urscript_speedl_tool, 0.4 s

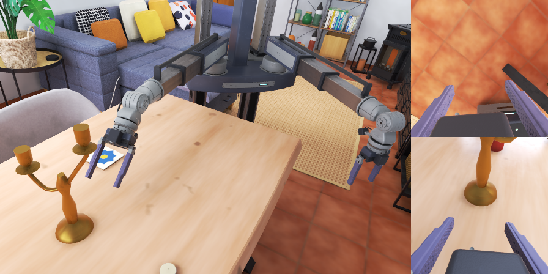R -238 556 599, -26 64 -72, -94 0 34, 80. L 605 641 765, 0 100 0, -96 0 -27, 80. Camera 1380, 5 55 83, 100 -8 0

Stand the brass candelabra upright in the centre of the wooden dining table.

halt
